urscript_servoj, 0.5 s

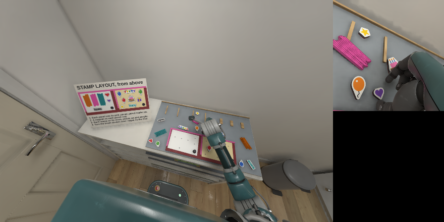R joints 10 23 -29 107 -4 -81 52, 504 -145 41, 0 0 -100, 94 -34 0, 21, tips 15 22 125, 15 72 126, 6 43 74, -10 41 65, -22 39 60. Torso joints 835. Base. Head 14 54. Camera 124 15 697, 57 14 -81, 24 -97 0
servoj([0.1753, 0.3993, -0.4978, 1.8759, -0.0638, -1.4199, 0.9044])
rq_move(200)
set_thumb([0.015, 0.022, 0.125])
set_index([0.015, 0.072, 0.126])
set_middle([0.006, 0.043, 0.074])
set_ring([-0.010, 0.041, 0.065])
set_little([-0.022, 0.039, 0.060])
set_torso([0.835])
set_base([0.000, 0.000, 0.0000])
set_head([0.2455, 0.9424])

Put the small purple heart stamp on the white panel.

servoj([0.1621, 0.3927, -0.5045, 1.8395, -0.0803, -1.3758, 0.9160])
rq_move(202)
set_index([0.015, 0.071, 0.126])
set_ring([-0.010, 0.041, 0.066])
set_little([-0.021, 0.039, 0.060])
